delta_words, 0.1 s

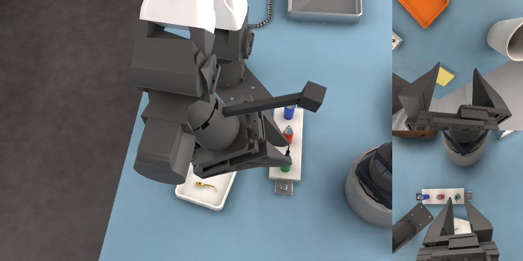R 76 561 330, 50 87 0, 1 0 -100, 28. L 27 511 -167, 4 100 0, 52 -2 -85, 75. Camera 1470, -6 83 55, 100 7 0

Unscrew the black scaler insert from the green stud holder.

R right 1 down 1 away 4 cw 16 close 10 L right 0
